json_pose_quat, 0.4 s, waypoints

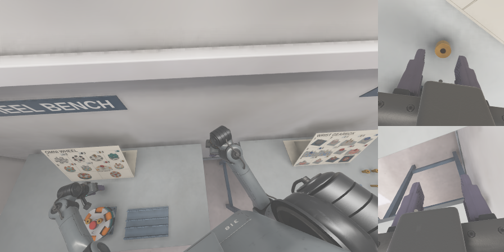R 300 -229 1116, 0 0 -100, 83 -56 0, 56. L 469 486 913, 0 1 -100, -6 -100 -1, 46. Base. Camera 212 -30 1807, 36 -21 -91, -50 -87 0
{"right": {"position": [0.300, -0.229, 1.116], "rotation": [0.000, -0.883, -0.470, 0.003], "gripper": 0.056}, "left": {"position": [0.469, 0.486, 0.913], "rotation": [0.003, -0.999, 0.032, 0.001], "gripper": 0.046}, "base": [0.000, 0.000, 0.000]}

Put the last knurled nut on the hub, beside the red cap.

{"left": {"position": [0.469, 0.484, 0.885], "rotation": [0.001, -0.999, 0.032, -0.002]}}
